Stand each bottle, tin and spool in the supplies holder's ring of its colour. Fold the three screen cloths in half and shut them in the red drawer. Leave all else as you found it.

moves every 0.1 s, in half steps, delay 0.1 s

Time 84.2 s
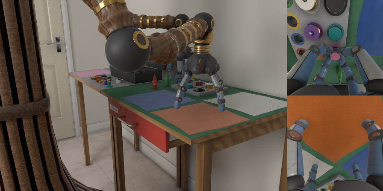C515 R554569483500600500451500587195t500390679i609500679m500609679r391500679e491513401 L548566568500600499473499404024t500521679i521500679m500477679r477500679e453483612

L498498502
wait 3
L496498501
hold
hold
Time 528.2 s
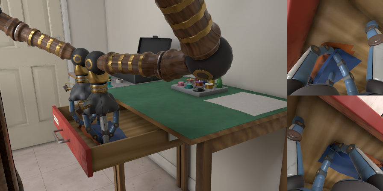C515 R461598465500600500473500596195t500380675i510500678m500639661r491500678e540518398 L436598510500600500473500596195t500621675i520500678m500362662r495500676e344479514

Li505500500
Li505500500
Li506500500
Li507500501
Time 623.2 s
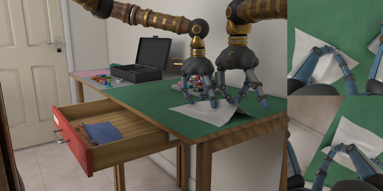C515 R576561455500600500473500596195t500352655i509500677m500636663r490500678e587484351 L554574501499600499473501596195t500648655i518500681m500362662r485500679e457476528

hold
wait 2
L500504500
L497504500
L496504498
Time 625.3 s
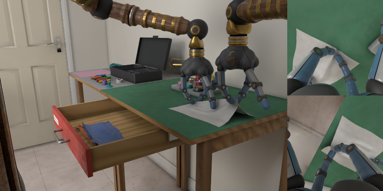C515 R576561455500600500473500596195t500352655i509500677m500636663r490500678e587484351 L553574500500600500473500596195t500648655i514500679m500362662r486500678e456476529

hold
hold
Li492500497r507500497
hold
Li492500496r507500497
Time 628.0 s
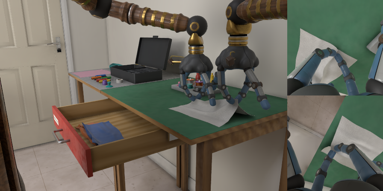C515 R576561455500600500473500596195t500352655i509500677m500636663r490500678e587484351 L552570500500600499473500596195t500648655i509500677m500362662r490501677e455475529

L497484500
L497488500
L499490498
L499494498
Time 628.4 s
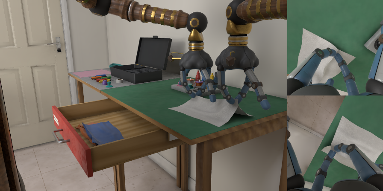C515 R576561455500600500473500596195t500352655i509500677m500636663r490500678e587484351 L553568500500600500473500596195t500648655i509500677m500362662r490501677e455472530

hold
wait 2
Li505500501r495499501
hold
Li505500501r495499501
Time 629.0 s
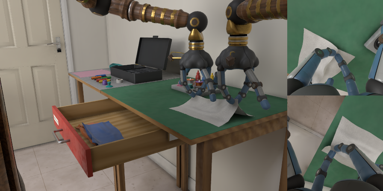C515 R576561455500600500473500596195t500352655i509500677m500636663r490500678e587484351 L553567500500600499473500596195t500648655i509500677m500362662r490501677e455472530

Li505500501r495500500
Li505500500r495500500
Li505500500r495500500
Li505500500r495500500
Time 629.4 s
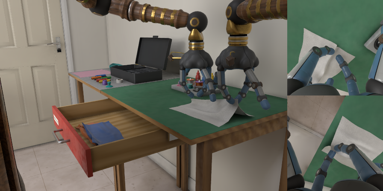C515 R576561455500600500473500596195t500352655i509500677m500636663r490500678e587484351 L553567500500600499473500596195t500648655i515500678m500362662r483500678e455472530

Li505500500r495500500
Li505500500r494500501
Li506500501r494500501
Li506500501
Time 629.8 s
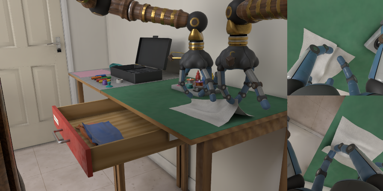C515 R576561455500600500473500596195t500352655i509500677m500636663r490500678e587484351 L553567500500600499473500596195t500648655i521500678m500362662r477500678e455472530

hold
hold
L499502498
L499504498t500499501
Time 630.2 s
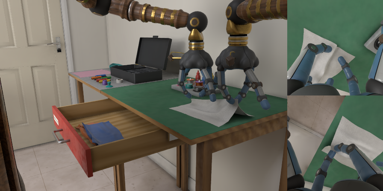C515 R576561455500600500473500596195t500352655i509500677m500636663r490500678e587484351 L553567500500600499473500596195t500648655i527500679m500362662r473500679e455472530

L497508497
L497512497
L499514498
L499512498
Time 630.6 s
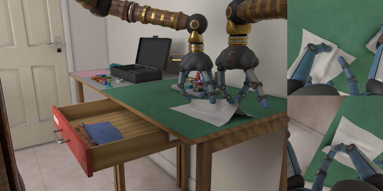C515 R576561455500600500473500596195t500352655i509500677m500636663r490500678e587484351 L552570500500600499473500596195t500647656i527500679m500362662r473500679e455473530

L499512498
L499512498
L499510498
L499506498
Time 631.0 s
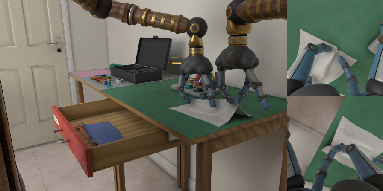C515 R576561455500600500473500596195t500352655i509500677m500636663r490500678e587484351 L552573500500600499473501596195t500647656i527500679m500362662r473500679e455475529

hold
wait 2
L496500498
hold
L496500495
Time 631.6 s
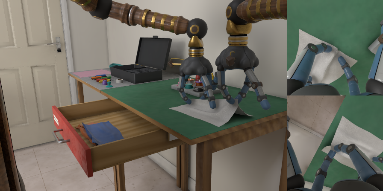C515 R576561455500600500473500596195t500352655i509500677m500636663r490500678e587484351 L552574500500600500473500596195t500647656i527500679m500362662r473500679e455476529

L496500495
hold
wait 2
Li495500500r505500500
hold
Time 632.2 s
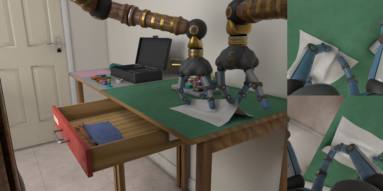C515 R576561455500600500473500596195t500352655i509500677m500636663r490500678e587484351 L552574500500600500473500596195t500647656i527500679m500362662r473500679e455476529

Li495500500r505500500
Li495500500r505500500
Li495500500r505500500
Li495500500r505500500
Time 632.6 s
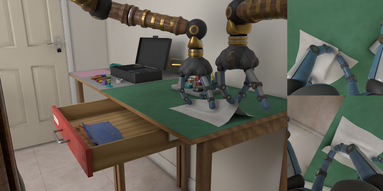C515 R576561455500600500473500596195t500352655i509500677m500636663r490500678e587484351 L552574500500600499473500596195t500647656i522500679m500362662r478500679e455476529

Li495500500r505500500
Li494500499r506500499
Li493500498r507500498
Lt500501499i492500497r508500497
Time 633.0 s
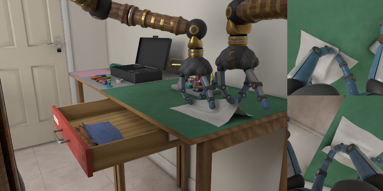C515 R576561455500600500473500596195t500352655i509500677m500636663r490500678e587484351 L552574500500600499473500596195t500647656i517500679m500362662r484500679e455476529

Li492500497r508500496
Li492500497r508500496
Li493500497
hold
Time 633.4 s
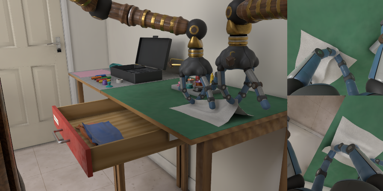C515 R576561455500600500473500596195t500352655i509500677m500636663r490500678e587484351 L552574500500600499473500596195t500648655i509500678m500362662r490500677e455476529

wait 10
L497496500
L497492500
L498486501
L498482501
R496496498 L497478500e503486503
